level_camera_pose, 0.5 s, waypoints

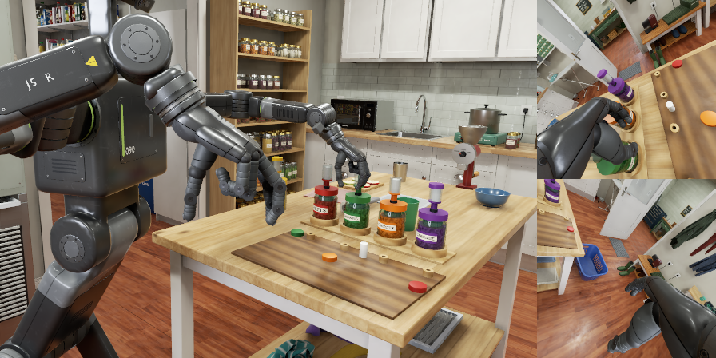R -44 164 545, 0 100 0, 100 0 0, 91, tips 15 -6 124, 24 100 125, 6 100 125, -10 41 66, -21 39 60. L 254 291 1288, 0 100 1, -93 -1 36, 35, tips 15 -22 125, 24 -71 125, 6 -72 125, -10 -41 65, -22 -40 58. Base. Camera 480, 1 21 98, 100 -3 0
R489541386500600500600500500091t500500500i500500500m500500500r500500500l500500500 L563573572500600501407499536035t500500500i500500500m500500500r500500500l500500500 B500500500

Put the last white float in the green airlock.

Rt499499500m500501500 L570588544500600500416500554036i500501500r500501501l501501501
